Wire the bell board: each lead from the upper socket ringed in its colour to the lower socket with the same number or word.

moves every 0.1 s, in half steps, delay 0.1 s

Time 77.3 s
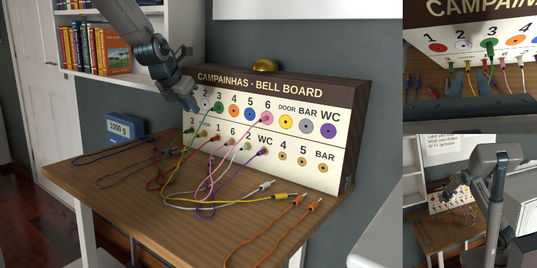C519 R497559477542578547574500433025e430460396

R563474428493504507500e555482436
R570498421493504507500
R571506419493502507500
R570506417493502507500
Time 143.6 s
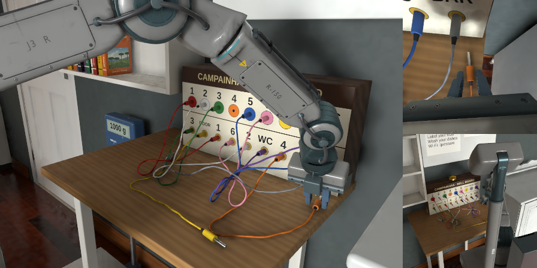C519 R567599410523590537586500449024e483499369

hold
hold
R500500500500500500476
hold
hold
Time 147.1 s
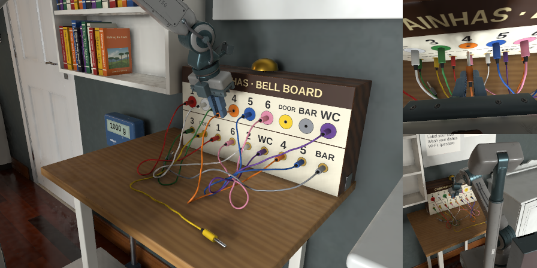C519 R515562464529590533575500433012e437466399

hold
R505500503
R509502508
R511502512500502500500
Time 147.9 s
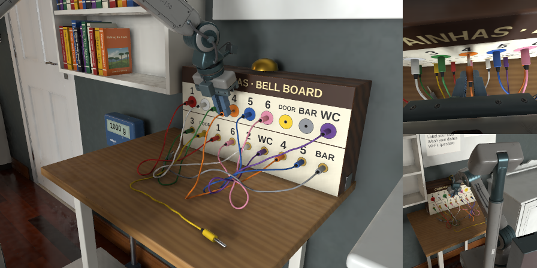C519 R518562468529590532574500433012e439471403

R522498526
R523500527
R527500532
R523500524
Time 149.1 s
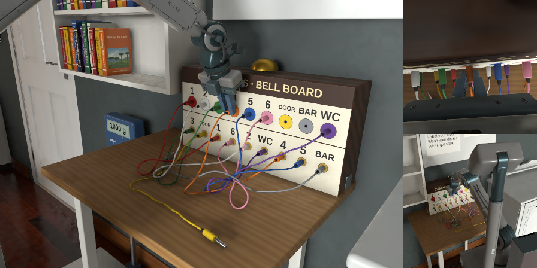C519 R522562472529590532574500433012e441474404

hold
R500500500
hold
R497490498
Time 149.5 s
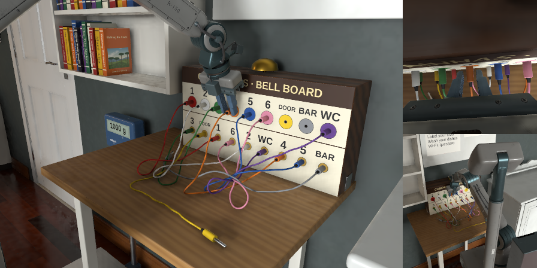C519 R522562472529590533574501433024e441474404

R489474491
R469464489500498500500
R441462493500494500500
R417474504498486499500
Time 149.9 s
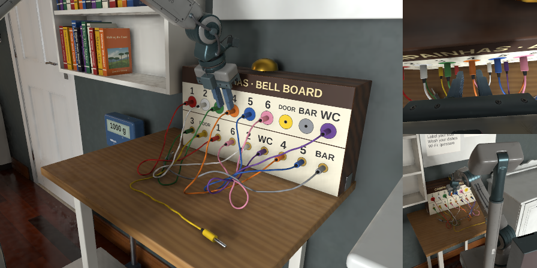C519 R515555470528590534575501434024e436467401

R400492515498478499500
R394508520500472500500
R393512522499468502500
R393516522499466502500e473480490
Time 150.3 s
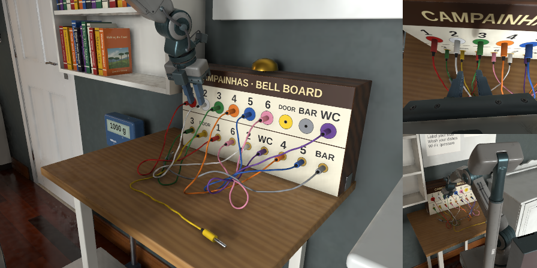C519 R492556474521590538587500451024e428459397

R393522522500466500500
R407540516500468500500
R431560508500472500500
R458566502501480503500
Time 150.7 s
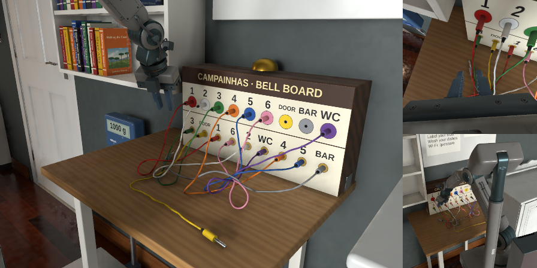C519 R474562477513590542596500471024e425457396

R480554494501488503500
R494532491500494500500
R499512494
hold
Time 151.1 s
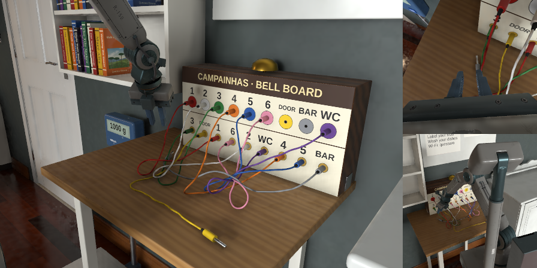C519 R470572477510590543598500479024e431461397

hold
R498520503
R496542509
R498566518
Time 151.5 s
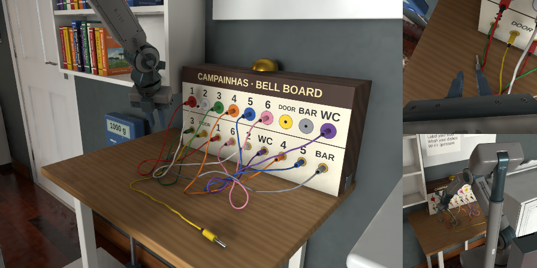C519 R469577478509590543598500478024e432463399

R505578522
R520578517
R531566511
R532548499
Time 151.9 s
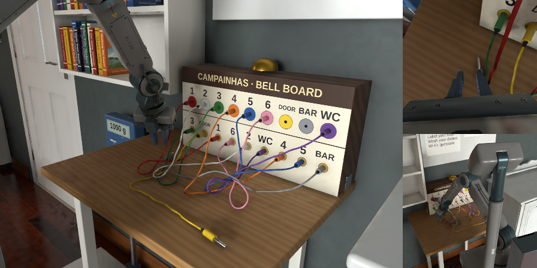C519 R472591481510590542598500478024e438472405

R523530493
R513516491
R504512493
R499514490
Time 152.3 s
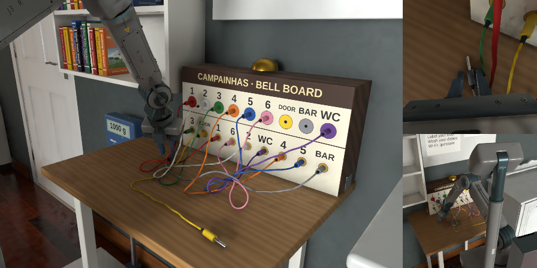C519 R476598480510590543598500478024e445478406

R499516487
hold
R499504497
hold
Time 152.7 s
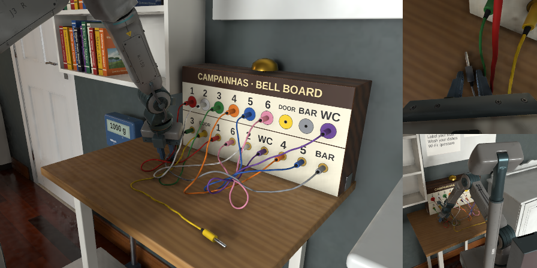C519 R476600479510590543598500478024e446479405

R500500500500500500476
hold
hold
hold
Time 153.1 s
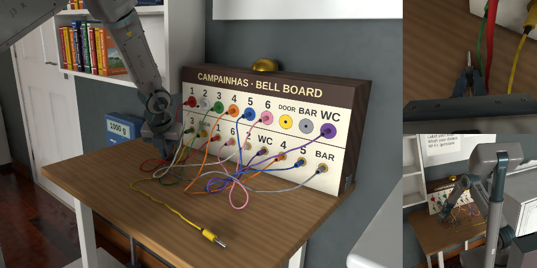C519 R476600479510590543598500478013e446479405

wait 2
R496482500
R487464501
R467450500
R452440498
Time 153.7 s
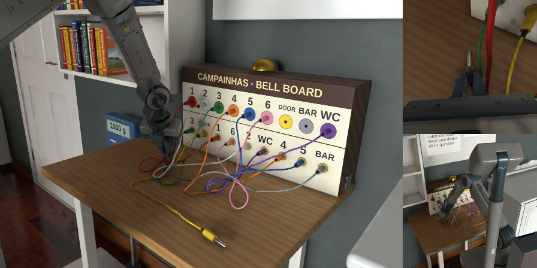C519 R475596479510590543598500478013e444476404

R457424482500504500500
R470412464500510500500
R485406450500512500500
R496412443499514502500
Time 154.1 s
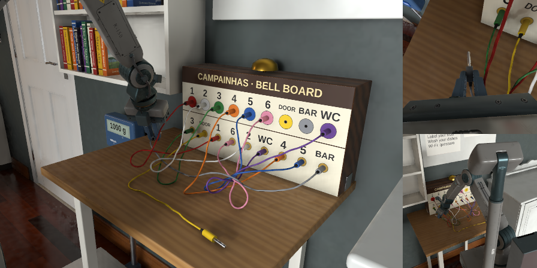C519 R466580475511590543597500475013e432463399

R524434432499518502500e461452449
R554458423498520499500
R572476420498520499500
R580482420500520500500
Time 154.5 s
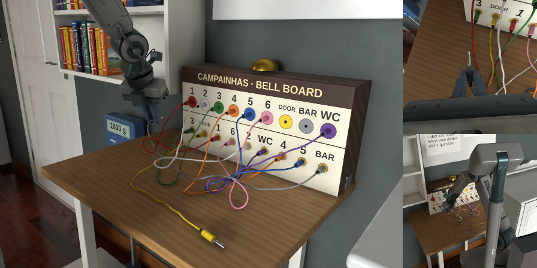C519 R471566460516590541593500463013e424451387

R580486423500520500500
R582486427500522500500
R591488440500522500500
R599490449500520500500
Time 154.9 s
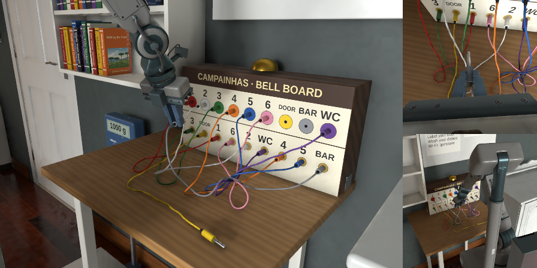C519 R490562442523590538585500447013e430449378

R604494457498518499500
R604494460498516499500
R606492461500514500500
R604492460500510500500
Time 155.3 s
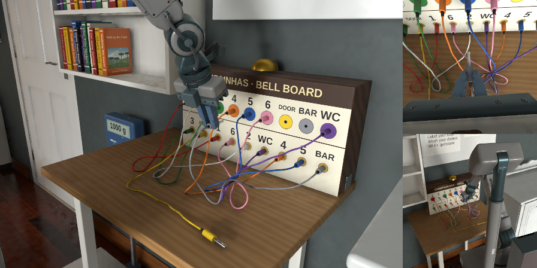C519 R510560433528590534578500437013e437452378

R602494463500506500500e549530501
R600496469e554536501
R593502484e554542504
R586506496
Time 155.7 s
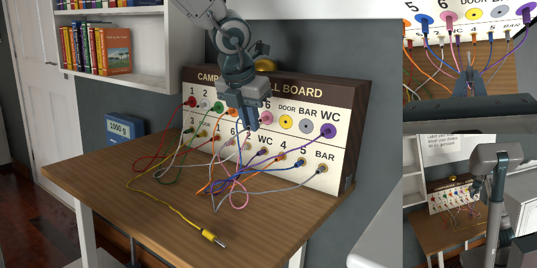C519 R535559425529590532575500433013e451462378

R577510506
R568512513
R556510512
R541508510
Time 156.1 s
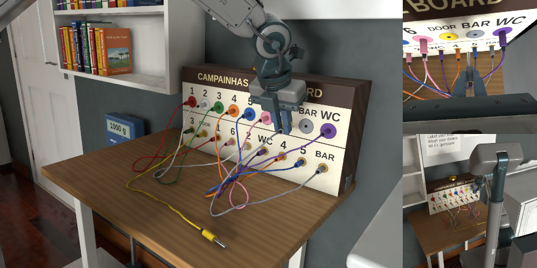C519 R551561427529590532575500433013e461472381

R523504505
hold
hold
R497498501
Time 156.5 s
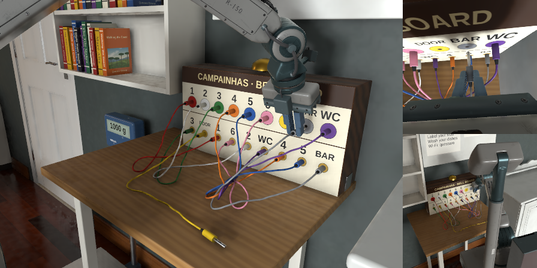C519 R556562427529590532575500433013e463475381

hold
hold
R504500505
R508500510
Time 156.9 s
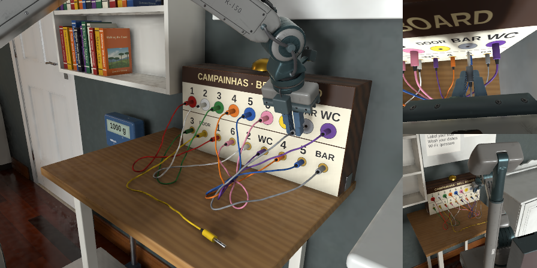C519 R556562428529590533575500433013e463475381

R511502512500498500500
R513500513
R515500517
R521500523
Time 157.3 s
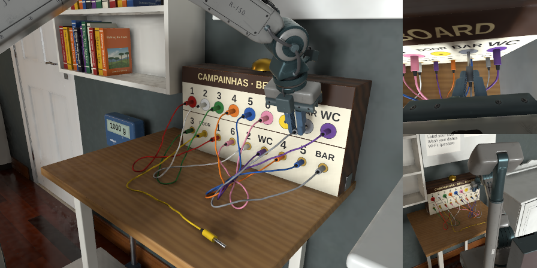C519 R558562430529590533575500434013e465479383

R521502523
R521502523
R522502526
R525502528
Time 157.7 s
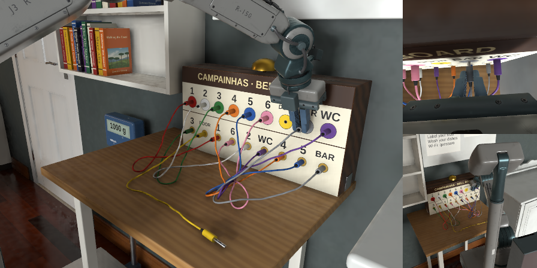C519 R562562434528590532575500434013e468484385

R519502519
hold
R509502508
R502502501
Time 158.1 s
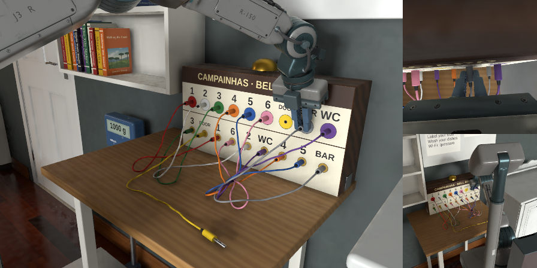C519 R563562435527591532575501434013e469486386

R500502500
R500502500
hold
hold
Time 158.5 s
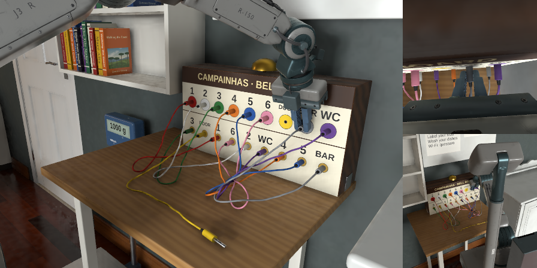C519 R562562435529590532575500434013e468484385

R499502502502500501511
hold
hold
R501498498
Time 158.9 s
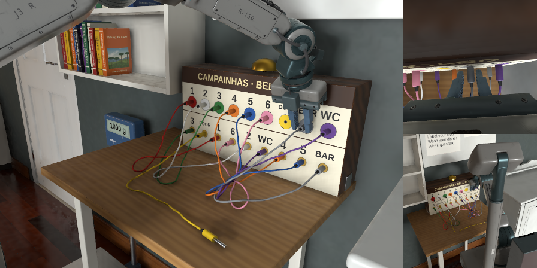C519 R562562435528590533575501434024e468484385

R499490494
R493474488
R478462474500504500500
R457458456500512500500
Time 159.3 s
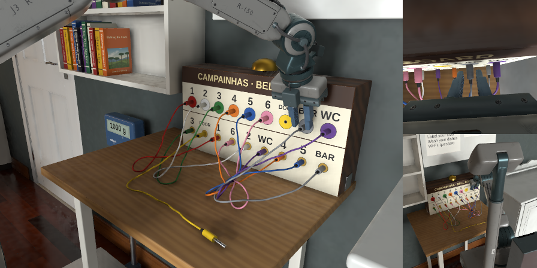C519 R561558433528590533575501434024e467482384

R441472448498522499500
R436490447498532499500
R439504454500538500500e435448513
R446508458500538500500
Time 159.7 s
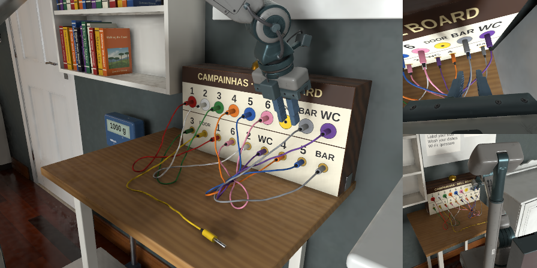C519 R549554422535590527561500421024e455466381

R449508460499538502500
R453508463499538502500
R456506465498538499500
R457504468498538499500
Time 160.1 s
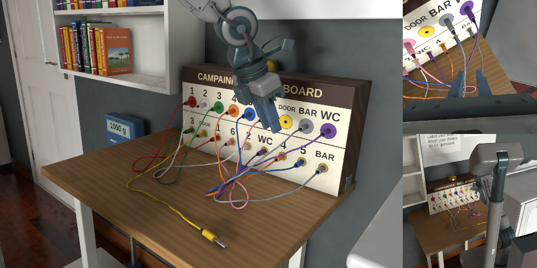C519 R537556413541590514532501405024e440458386

R457504468499538502500
R458506466499538502500
R459506467498538499500
R459504467498538499500
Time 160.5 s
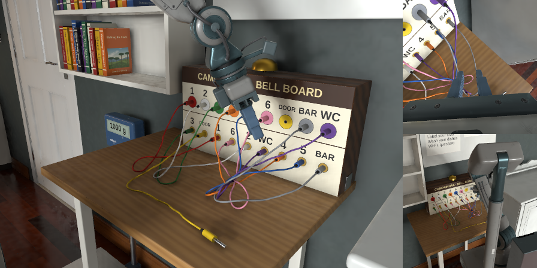C519 R528557406543590504507501400024e432457391

R459504467500538500500
R459506467500538500500
R458506469497538501500
R457506468497538501500
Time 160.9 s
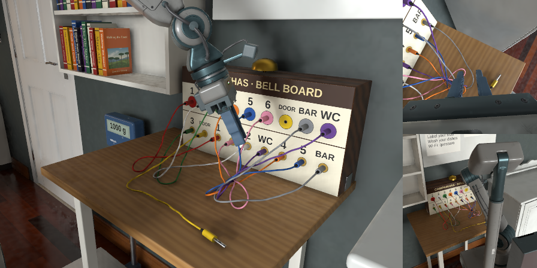C519 R518559398542590489475500403024e420459400

R458506466500538500500
R456506465500538500500
R454512464500538500500
R453522465500538500500
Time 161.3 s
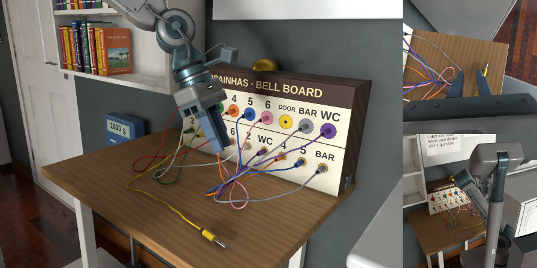C519 R508561391537590478448500415024e412462406

R462542471500536500500
R475562479499536502500e504558553
R488566490499532502500e515562550
R497556498500522500500
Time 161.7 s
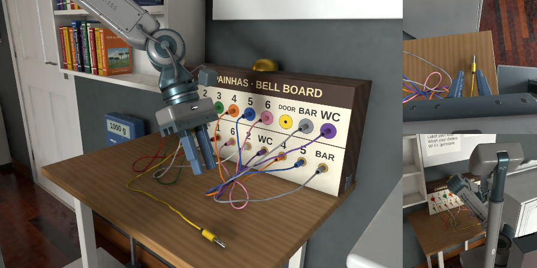C519 R502572386529590469427500431024e411472415

R499536497500512500500
hold
R499502502
hold
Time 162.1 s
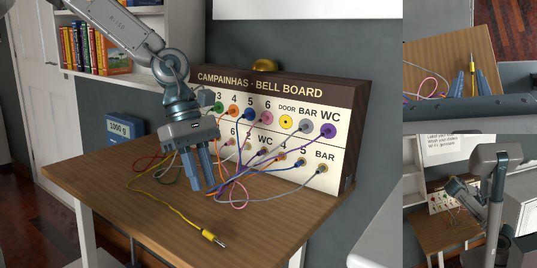C519 R502577386528590467423500436024e413476418

R500500500
R501510498
R503524495
R505544492
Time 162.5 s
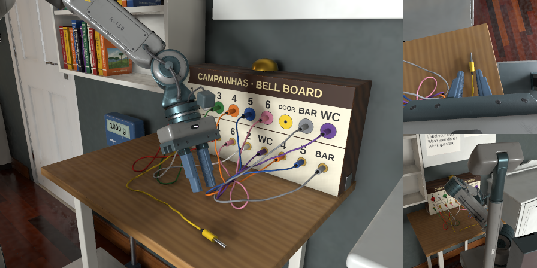C519 R502579386528590467424500435024e415477418

R508566488500502500500
R507576485
R507574485
R505562489
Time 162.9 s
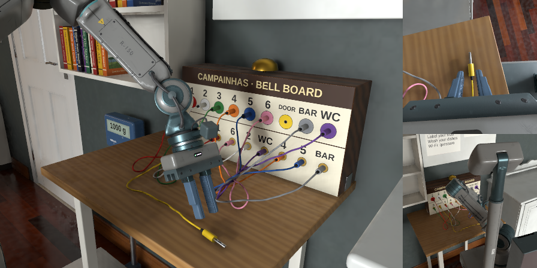C519 R504594383527590466423500436024e424484420

R504544493
R504526498
hold
hold
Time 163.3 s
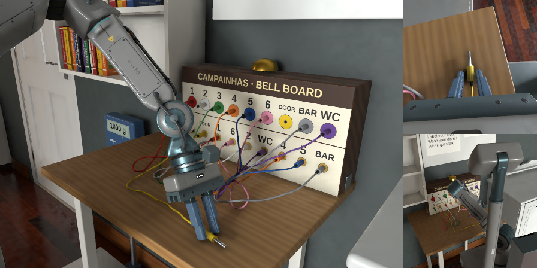C519 R505601382528590466423500436024e428487421

hold
R499502497500500500477
hold
hold
hold
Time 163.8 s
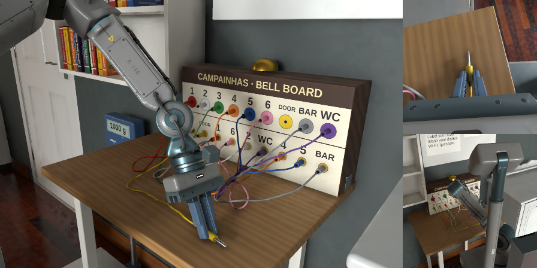C519 R505601382528590467423500436013e428487420

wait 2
R497484501500498500500
R495464504500494500500
R502442511500484500500
R510432514499472502500
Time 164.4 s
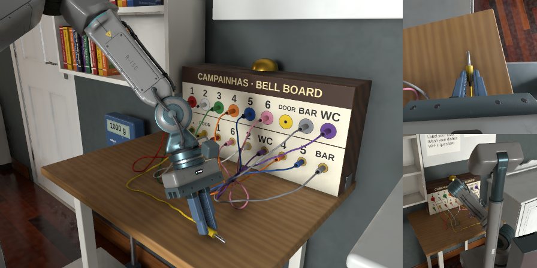C519 R504597382529590467425500434013e426484419

R515434517499466502500
R518440521500464500500
R519450526500464500500
R519458529500464500500
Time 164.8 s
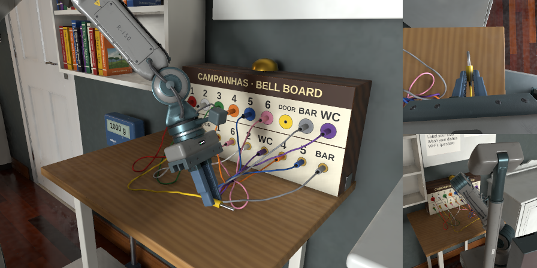C519 R507583386535590475442500418013e422471412

R523464531500464500500
R523466531501464498500
R521468530501464498500
R519470529500464500500
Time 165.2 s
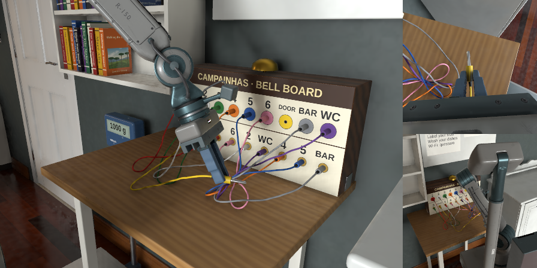C519 R512574394542590487470500405013e423461401

R519472529499464502500
R521472530500464500500
R523474531502464501500
R523478534502464501500
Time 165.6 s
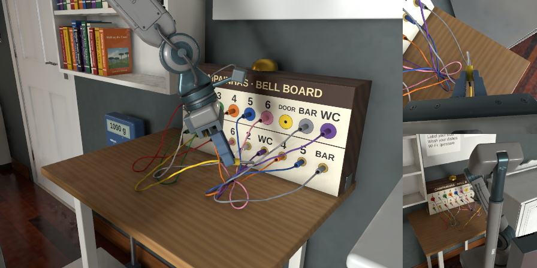C519 R516568399544590497494499400013e426457394

R525482535502464501500
R525484535500464500500
R525488535500464500500
R528492537502464501500
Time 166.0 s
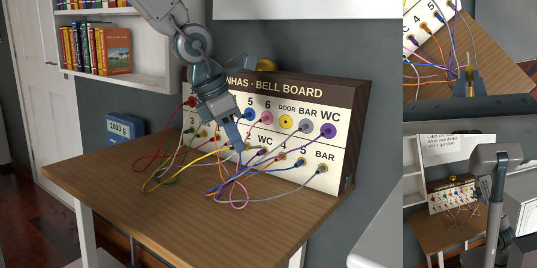C519 R522564408542590510525499403013e435454383

R530492538502466501500
R532492539501466498500
R531492544501464498500
R533490545502464501500e542518486
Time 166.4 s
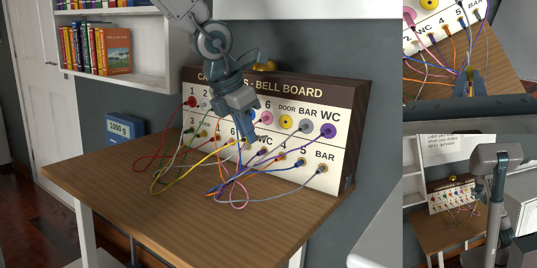C519 R529562416538590521549499413013e444456378

R538490548502464501500
R541494555500466500500
R546502558500472500500
R547508556501482498500
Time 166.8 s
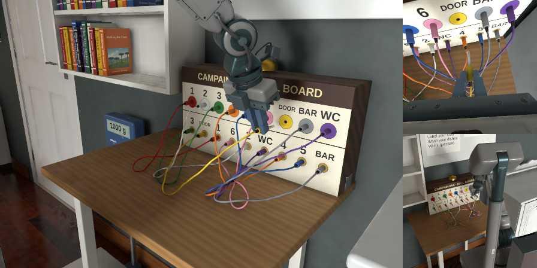C519 R537560428531590530570500429013e454463378

R539510544503492499500
R527506532
R514502516500500500500
R504502505
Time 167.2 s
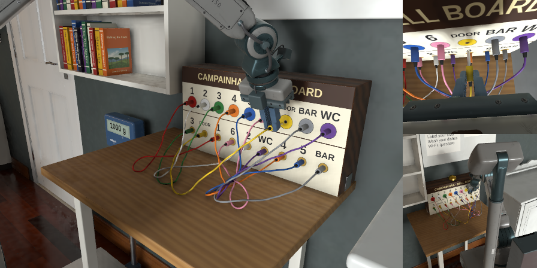C519 R545562436529590533574500433013e459469381

R500500500
hold
hold
R502500504500498500500
R507500507
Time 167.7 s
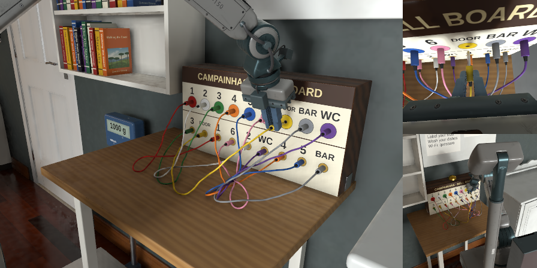C519 R545562437529590533574500433013e459470382

R512500510
R513500513
R514500519
R518500521
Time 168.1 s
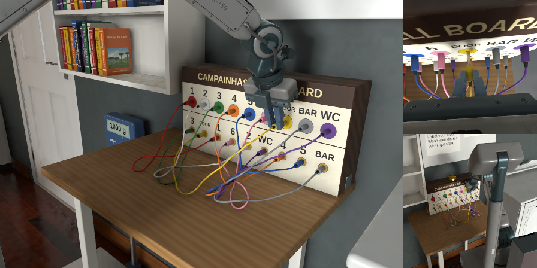C519 R547562439529590533575500434013e460473383

R521500523
R523500524
R524500525
R527502529
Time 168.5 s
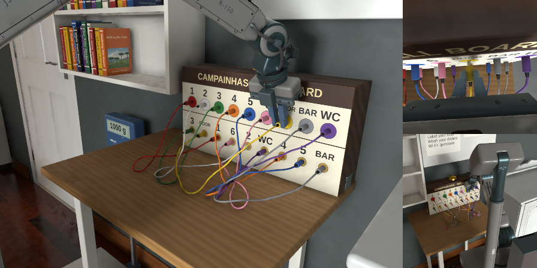C519 R550562442528591532575500434013e463477386

R523502527
R515502517
R507500507
R500500500
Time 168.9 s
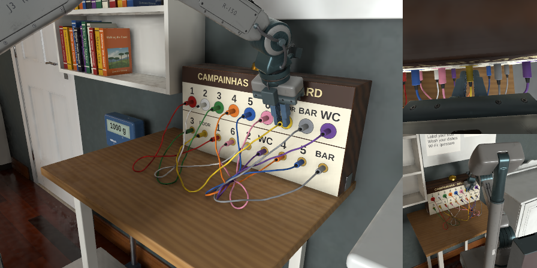C519 R552562444527591532575500434013e464480387

R498500499
hold
R500500500
hold
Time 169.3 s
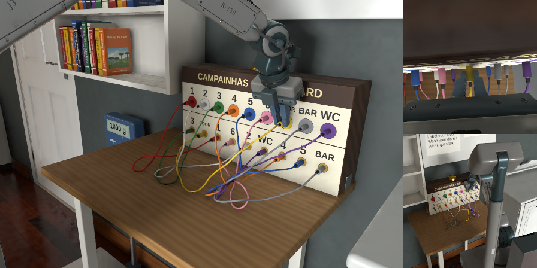C519 R552562444529590532575500434013e463478387

R500500500503500499511
hold
hold
hold
R498498499
